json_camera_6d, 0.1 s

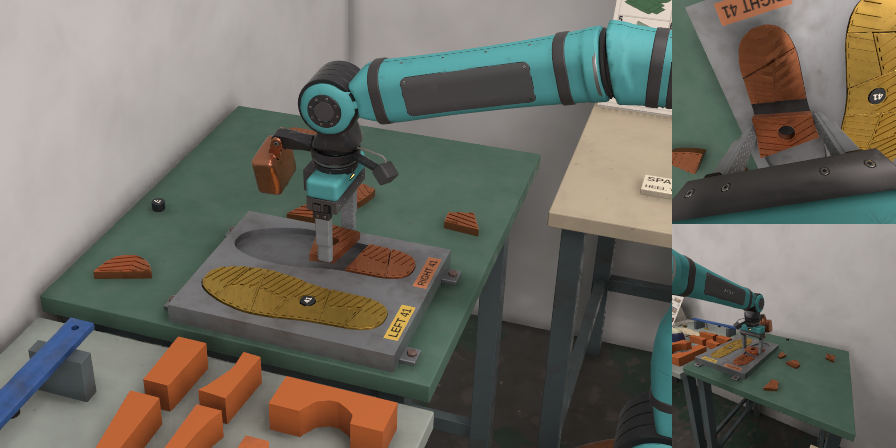R 2 19 1642, 1 86 52, -37 49 -79, 81. Camera 930, -1 -85 -52
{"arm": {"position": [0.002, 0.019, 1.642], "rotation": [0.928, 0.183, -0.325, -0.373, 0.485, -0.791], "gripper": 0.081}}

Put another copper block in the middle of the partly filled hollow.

{"arm": {"position": [0.003, 0.020, 1.643], "rotation": [0.928, 0.189, -0.321, -0.373, 0.485, -0.791], "gripper": 0.071}}
